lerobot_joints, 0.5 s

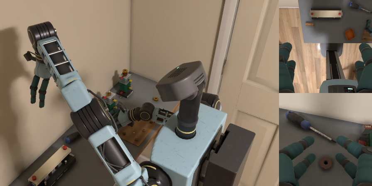R joints -11 28 -4 113 32 -39 83, 535 -240 59, 82 27 -50, 31 -95 0, 37, tips 19 -27 131, 19 27 131, -19 27 131, -19 -27 131. L joints 144 2 -138 39 -26 111 -65, 505 119 514, 0 0 -100, 0 -100 0, 112, tips 19 66 131, 19 -66 131, -19 -66 131, -19 66 131. Torso joints 706. Base. Camera -214 786 1302, 38 -67 -64, -86 -51 3
{"right_j1.pos": -10.5, "right_j2.pos": 27.6, "right_j3.pos": -4.0, "right_j4.pos": 113.4, "right_j5.pos": 32.3, "right_j6.pos": -38.5, "right_j7.pos": 83.4, "right_grip.pos": 33, "right_thumb_x.pos": 18.6, "right_thumb_y.pos": -26.6, "right_thumb_z.pos": 130.9, "right_index_x.pos": 18.6, "right_index_y.pos": 26.6, "right_index_z.pos": 131.1, "right_middle_x.pos": -18.6, "right_middle_y.pos": 26.8, "right_middle_z.pos": 131.2, "right_ring_x.pos": -18.6, "right_ring_y.pos": -27.0, "right_ring_z.pos": 131.2, "left_j1.pos": 144.0, "left_j2.pos": 1.8, "left_j3.pos": -138.2, "left_j4.pos": 39.4, "left_j5.pos": -26.1, "left_j6.pos": 110.8, "left_j7.pos": -64.8, "left_grip.pos": 100, "left_thumb_x.pos": 18.6, "left_thumb_y.pos": 66.1, "left_thumb_z.pos": 131.0, "left_index_x.pos": 18.6, "left_index_y.pos": -66.1, "left_index_z.pos": 131.0, "left_middle_x.pos": -18.6, "left_middle_y.pos": -66.1, "left_middle_z.pos": 131.0, "left_ring_x.pos": -18.6, "left_ring_y.pos": 66.1, "left_ring_z.pos": 131.0, "t1.pos": 705.7, "forward.pos": 0.0, "left.pos": 0.0, "turn_left.pos": 0.0}

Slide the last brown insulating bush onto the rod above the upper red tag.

{"right_j1.pos": -10.8, "right_j2.pos": 27.2, "right_j3.pos": -5.7, "right_j4.pos": 108.5, "right_j5.pos": 33.4, "right_j6.pos": -33.5, "right_j7.pos": 80.8, "right_grip.pos": 33, "right_thumb_x.pos": 18.6, "right_thumb_y.pos": -26.3, "right_thumb_z.pos": 130.8, "right_index_x.pos": 18.6, "right_index_y.pos": 26.7, "right_index_z.pos": 130.8, "right_middle_x.pos": -18.6, "right_middle_y.pos": 27.1, "right_middle_z.pos": 131.1, "right_ring_x.pos": -18.6, "right_ring_y.pos": -27.4, "right_ring_z.pos": 131.1, "left_j1.pos": 144.0, "left_j2.pos": 1.8, "left_j3.pos": -138.2, "left_j4.pos": 39.5, "left_j5.pos": -26.1, "left_j6.pos": 110.8, "left_j7.pos": -64.8, "left_grip.pos": 100, "left_thumb_x.pos": 18.6, "left_thumb_y.pos": 66.1, "left_thumb_z.pos": 131.0, "left_index_x.pos": 18.6, "left_index_y.pos": -66.1, "left_index_z.pos": 131.0, "left_middle_x.pos": -18.6, "left_middle_y.pos": -66.1, "left_middle_z.pos": 131.0, "left_ring_x.pos": -18.6, "left_ring_y.pos": 66.1, "left_ring_z.pos": 131.0, "t1.pos": 705.7, "forward.pos": 0.1, "left.pos": 0.0, "turn_left.pos": 0.0}
